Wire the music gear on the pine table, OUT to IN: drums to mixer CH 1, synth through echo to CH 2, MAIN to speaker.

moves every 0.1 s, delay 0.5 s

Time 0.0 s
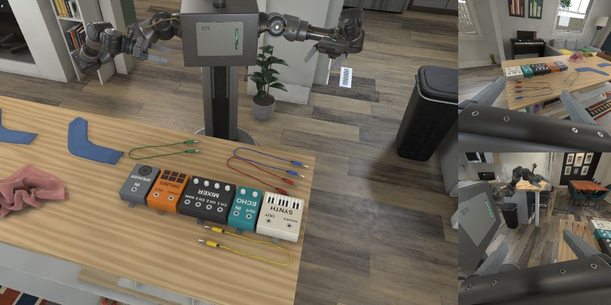C545 R435684572596530501507480402110e336709605 L582681551439527425426514566110e643705643

hold
B500500495
B500500481
L499500500 B500500462
R498500500 L498500499 B500500445
B500500435
R498500501 L498499499 B500500432
B500500436
B500500445
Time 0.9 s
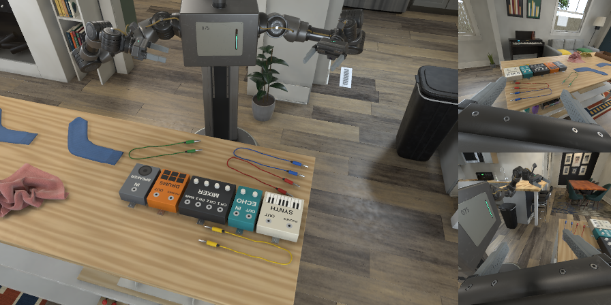C545 R432684573595530498504480402110e335710608 L578681548437527427428514568110e642705641

L501500501 B500500460
L501500501 B500500479
R501500499 L502500501 B506500495
B518500501
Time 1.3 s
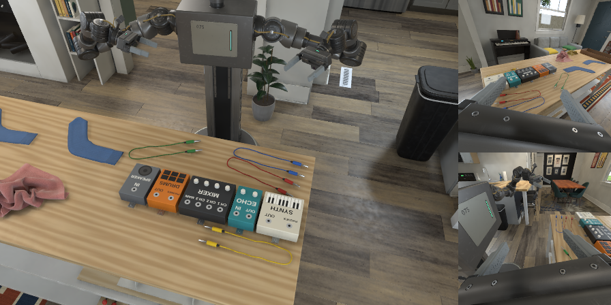C545 R415684584594530481487480403110e327709634 L555681533425527440441514580110e636704614

B534500501
B548500500
R498502495 B557500499
B559500499
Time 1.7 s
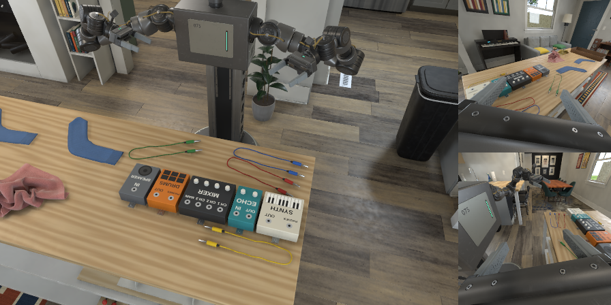C545 R408684592591529472477480405110e325709653 L541681527419527447449514585110e628704596

B554500499
B544500500
B530500500
B514500499
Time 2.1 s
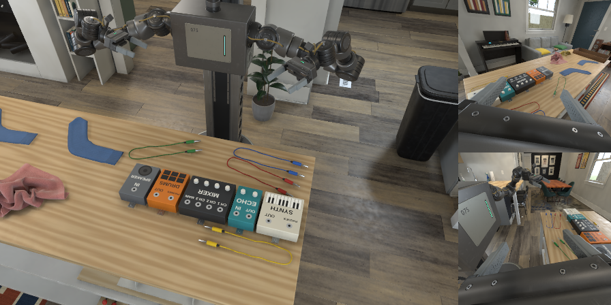C545 R404684577591530472477480405110e322709642 L538681513419527447449514585110e625705585

B503500494
B499500485
B499500473
B500500462
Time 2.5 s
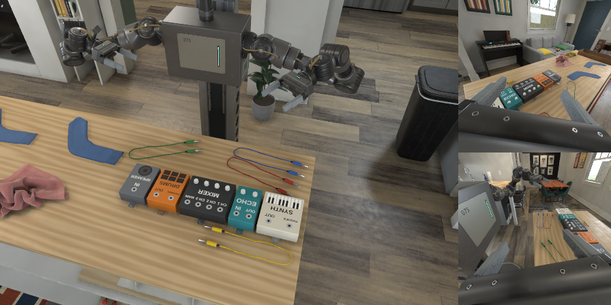C545 R399685556591530472477480405110e316709620 L532681492419527448449514585110e619705563

R497501498 L497501497 B500500452
B500500443
B500500434
R500500502 B500500427
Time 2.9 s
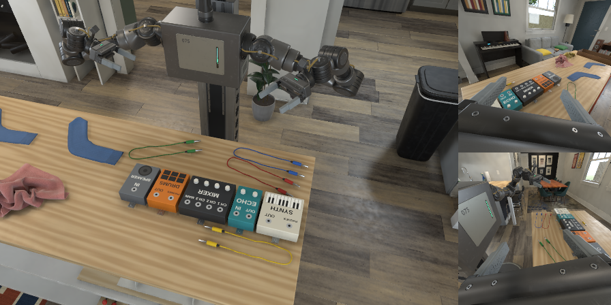C545 R397684558590530469475479405110e315709620 L528681490418527450452514586110e617705557

L499500500 B500500422
B500500419
B500500416
B500500416
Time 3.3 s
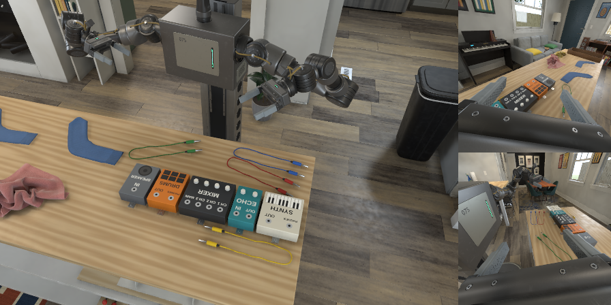C545 R387684569585530457462480410110e315709640 L507681483412527462464514592110e607704540

B500500416
B500500419
B500500422
B500500428
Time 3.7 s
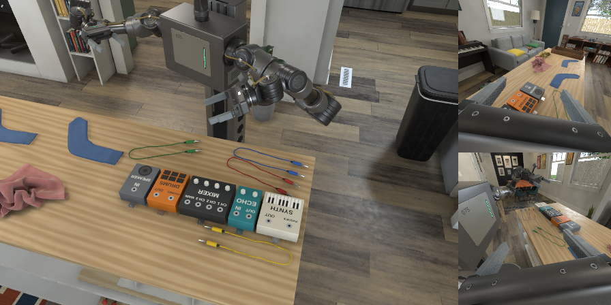C545 R375684590574530439442480421110e321709675 L473681479405527482486514598110e584704513

B500500435
B500500442
B500500452
B500500463
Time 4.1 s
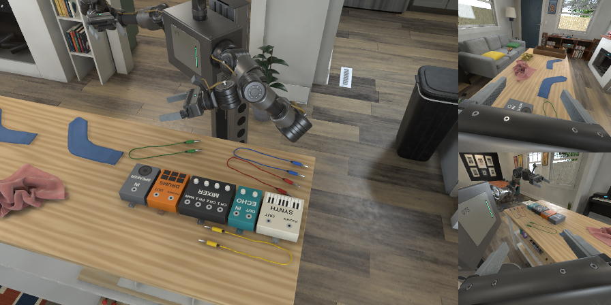C545 R368684614557530423425480436110e336709710 L438681483404527505509514599110e553704490

L501500499 B500500474
R501499499 B500500485
R501499498 L502500499
R500500498
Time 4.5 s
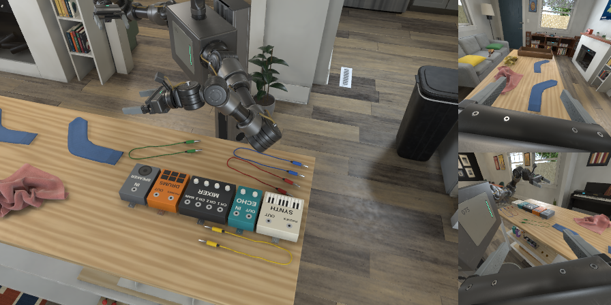C545 R367684634543530414415480451110e353709735 L412681492406527522527514595110e525704478

hold
hold
hold
L498502499503499497460
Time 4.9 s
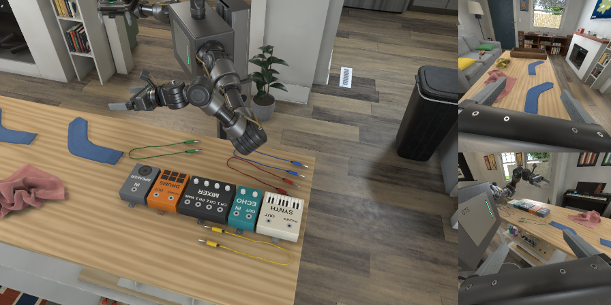C545 R368684641537530412412480457110e362709744 L403681497408527528533514593110e512704474

L494505497508498493460
L489509494514496486460
L485514491520494480460e521418505
L483518488524490475460e513395512
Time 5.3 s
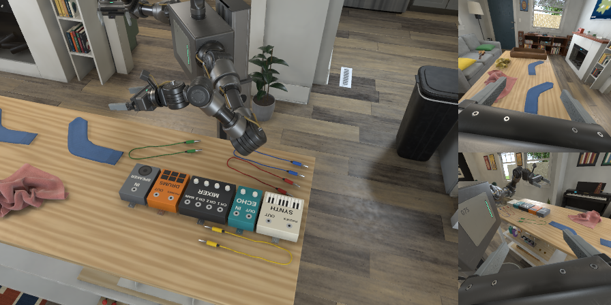C545 R368684640537530412412480457110e362710744 L404681496408527528533514593110e512705474

L479521488527488471460e487394515
L475522487528484469500
L472524486529481466500
L473525485528478465500
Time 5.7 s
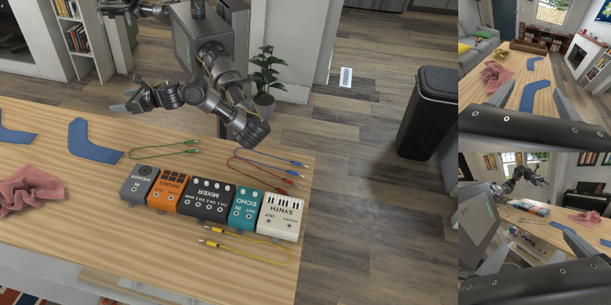C545 R368684640537530412412480457110e362710744 L401684495411535529530497595070e514696474

L475524484526476465500
L482523484521477468500
L494522482515481473500
L510521478508488482500
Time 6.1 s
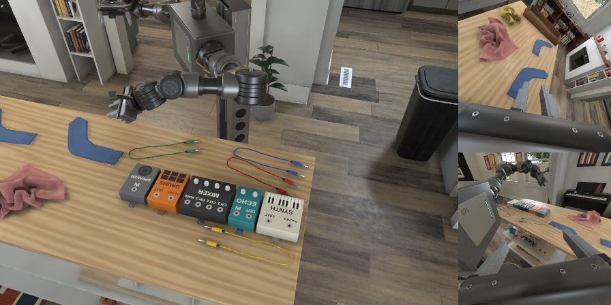C545 R368684640537530412412480457110e362709744 L392692490425558531502454589023e512657479

L528519474501496492500
L543518471496504500500
L552517470492509505500
L554518470491511507500
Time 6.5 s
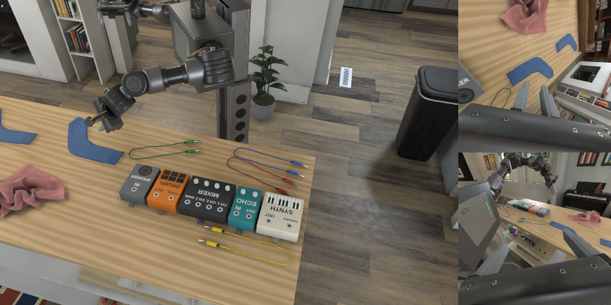C545 R368684640537530412412480457110e362709744 L383702483447577535452439563023e486641482

L554518470491511507500
L554518470491511506500
L555518470490512506500
L555518470490512506500
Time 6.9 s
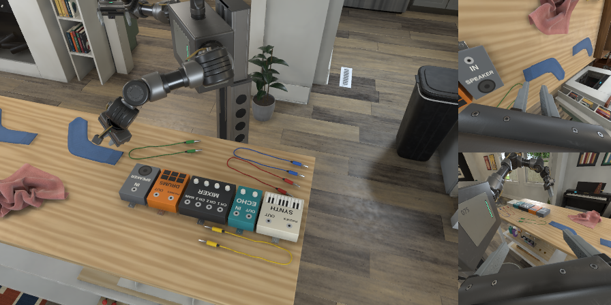C545 R368684640537530412412480457110e362709744 L395709473454582534444443561023e485641482

L554518470490511507500
L554518469490511506500
L554518470490511506500
L554517470490511506500
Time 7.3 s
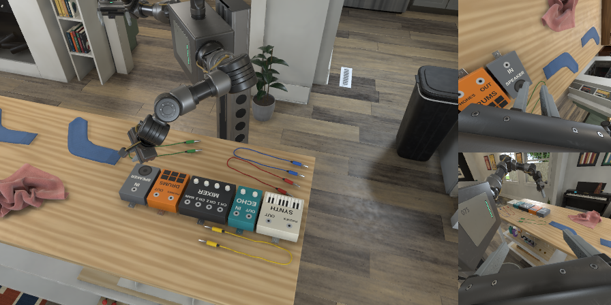C545 R368684640537530412412480456110e362710744 L417717461451581531460447575023e502646481

L554517470490511506500
L555518469489511506500
L553518470489511505500
L554518470490511505500
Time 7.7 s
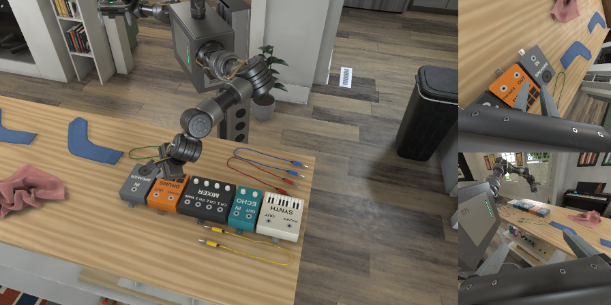C545 R368684640537530412412480456110e362710744 L439724449447580528477455586023e515650483

L554518470490511505500
L553518470490511505500
L553518470489511505500
L547519473489510505500
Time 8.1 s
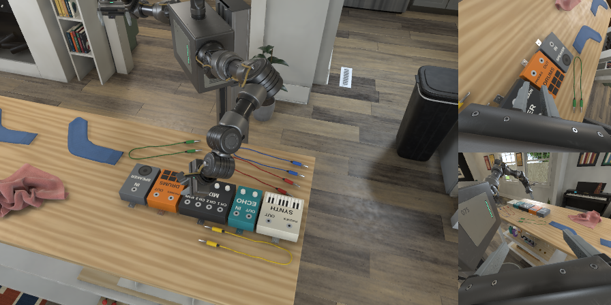C545 R368684640537530412412480457110e362710744 L461731436444579525494467594023e521653484

L537522478490509505500
L521525486491508504500
L506525493492507504500
L497521498494506503500
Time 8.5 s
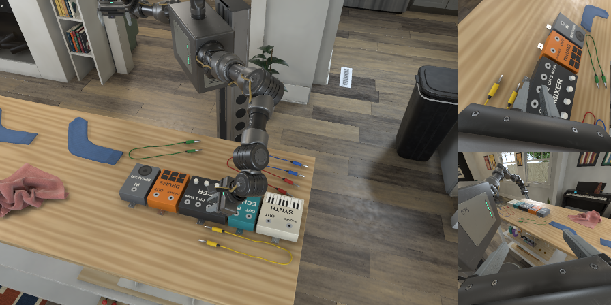C545 R368684640537530412412480457110e362710744 L482738424442578523511480597023e523660482

L495515500496504502500
L497509501
hold
hold
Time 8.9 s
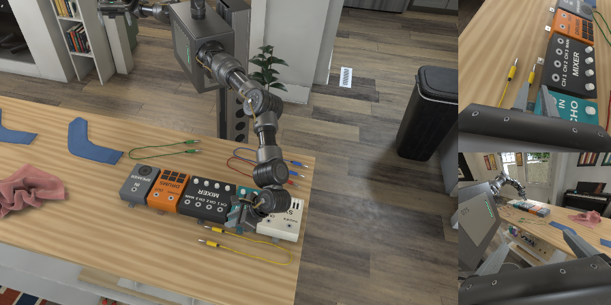C545 R368684640537530412412480457110e362709744 L495747417439577520524495597023e523674478

L499499500
hold
hold
L495505501
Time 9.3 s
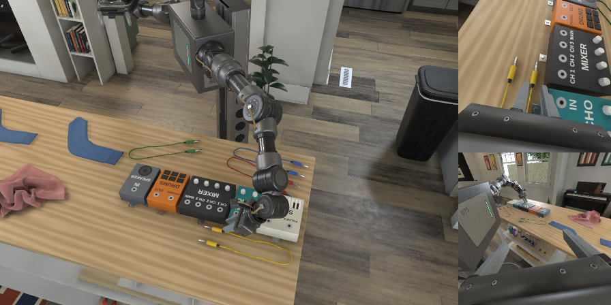C545 R368684640537530412412480457110e362709744 L494753417438576519529500596023e523679477

L489511501
L484518502
L482519502
L486516503
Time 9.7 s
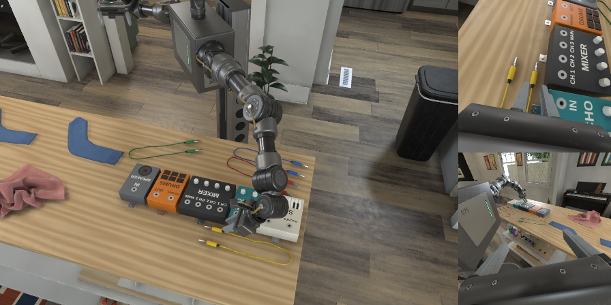C545 R368684640537530412412480457110e362709744 L494753417438576519529500596023e523679477

L493509502499500500500
L498503501
hold
hold
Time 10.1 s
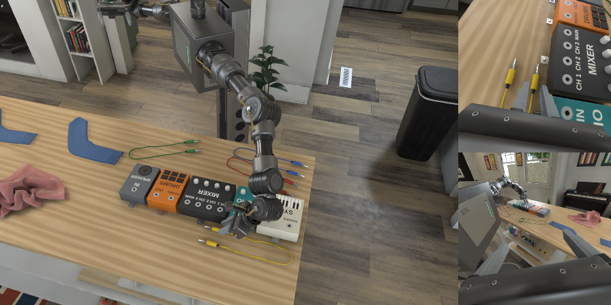C545 R368684640537530412412480457110e362709744 L489757417439577519529500596023e522681477

hold
hold
hold
L499499500
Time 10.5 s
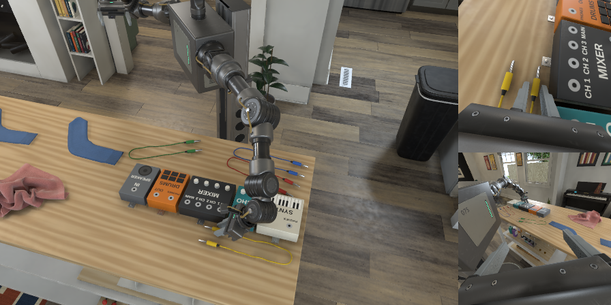C545 R368684640537530412412480457110e362709744 L486761418438577518529500596023e521682476

hold
hold
hold
L500500500500500500477
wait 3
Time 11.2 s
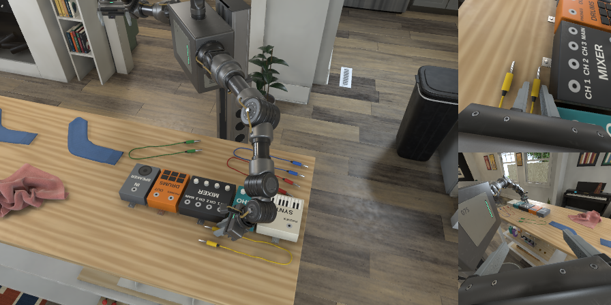C545 R368684640537530412412480457110e362709744 L486761418438577518529501596023e521682476

hold
hold
L503496499
L506491498
L511482497501499499500
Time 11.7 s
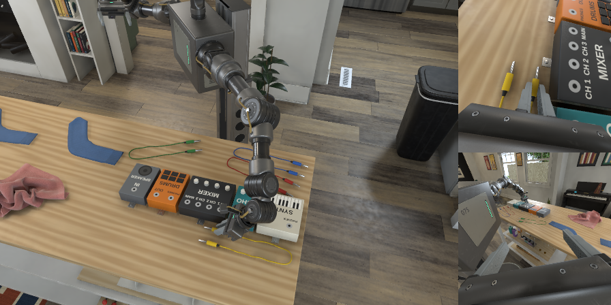C545 R368684640537530412412480457110e362709744 L486761418438577518529501596013e521682476

L514475497502497499500
L514468497505491498500
L512466497509485498500
L506466499514477497500
L502468501518471496500
L499468503520468496500
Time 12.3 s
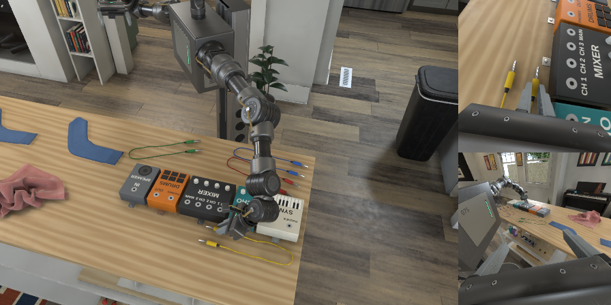C545 R368684640537530412412480457110e362709744 L488758417439577518529500596013e522681477

L498469503521467497500e508482509
L497469503521467497500
L497469502521467498500
L498469502521467499500
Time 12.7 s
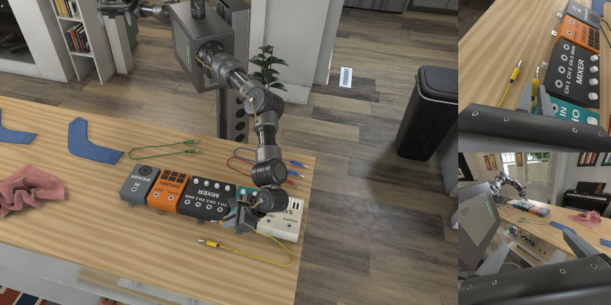C545 R368684640537530412412480457110e362709744 L493745416438577515509488599013e524673479

L498469503522466500500
L496471504522467501500
L493473506522467502500
L488479509522468502500
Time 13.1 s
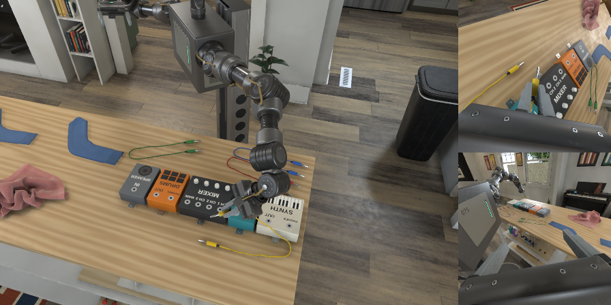C545 R368684640537530412412480457110e362709744 L492732417436576508464462585013e528665483

L484484512522467503500
L480488515522467504500
L478491517522468505500e525523512
L476493518523468506500
